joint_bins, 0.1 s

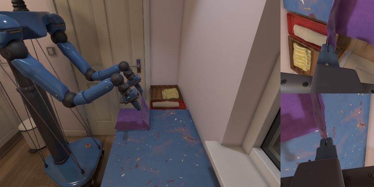R joints -3 28 90 -2 -88 -87, 692 -186 983, 50 0 -86, 86 -1 50, 2. L joints -19 33 82 -9 -86 -73, 695 43 982, 50 -1 -87, -87 1 -50, 2. Torso joints 700. Base. Camera 761 -938 1504, -6 87 -48, 100 5 -5

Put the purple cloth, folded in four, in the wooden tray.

128 125 131 128 125 128 8 128 125 131 129 125 128 8 128 128 128 128
